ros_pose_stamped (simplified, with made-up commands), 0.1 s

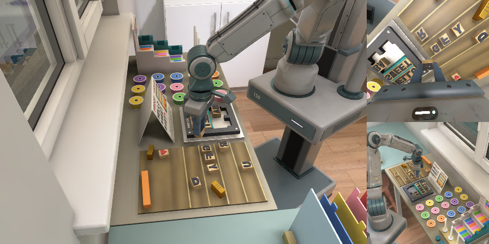R 520 34 69, 0 0 -100, 85 53 0, 27. Base. Camera 883 545 633, -39 -65 -65, -85 53 -2
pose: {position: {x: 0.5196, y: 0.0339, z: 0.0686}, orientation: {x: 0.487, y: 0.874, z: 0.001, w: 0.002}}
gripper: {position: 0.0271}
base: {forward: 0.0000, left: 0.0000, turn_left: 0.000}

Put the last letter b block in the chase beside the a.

pose: {position: {x: 0.4978, y: 0.0238, z: 0.0695}, orientation: {x: 0.307, y: 0.952, z: 0.001, w: 0.002}}
gripper: {position: 0.0191}
